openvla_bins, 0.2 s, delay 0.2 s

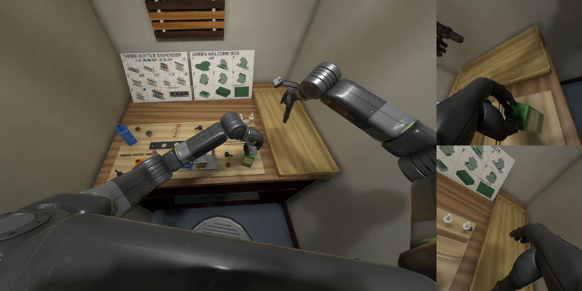R 278 -148 610, 0 57 82, 20 -81 56, 96, tips 15 -12 123, 21 106 124, 4 106 125, -13 107 122, -28 104 102. L 149 18 658, 0 57 82, -90 36 -25, 26, tips 15 -25 124, 24 -66 126, 6 -67 125, -10 -40 66, -22 -39 60. Base. Camera 691, 0 -57 -82

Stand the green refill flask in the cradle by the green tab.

128 128 128 128 128 128 255 128 128 128 128 128 128 128 128 128 128 128 128 128 128 128 128 128 128 128 128 128 14 128 129 128 128 127 128 128 130 128 128 128 128 128 128 128 128 128 128
